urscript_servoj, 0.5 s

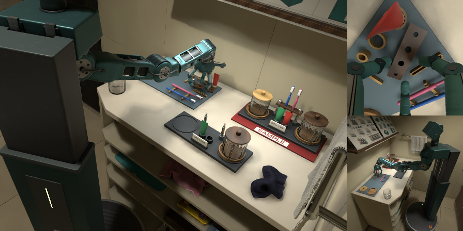R joints 38 63 38 23 -68 152, 611 -351 40, 1 10 -100, -98 18 1, 58, tips 0 -37 153, 32 19 153, -32 19 153. Torso joints 592. Base. Camera -616 -427 821, 77 12 -63, 22 -97 8
servoj([0.6667, 1.1038, 0.6615, 0.4045, -1.1932, 2.6484])
rq_move(155)
set_thumb([0.000, -0.037, 0.153])
set_index([0.032, 0.019, 0.153])
set_middle([-0.032, 0.019, 0.153])
set_torso([0.592])
set_base([0.000, 0.000, 0.0000])

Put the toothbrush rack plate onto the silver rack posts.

servoj([0.6675, 1.1053, 0.6065, 0.4141, -1.1437, 2.6240])
rq_move(157)
set_thumb([0.000, -0.036, 0.153])
set_index([0.031, 0.018, 0.152])
set_middle([-0.031, 0.017, 0.153])
set_base([0.000, 0.000, -0.0002])
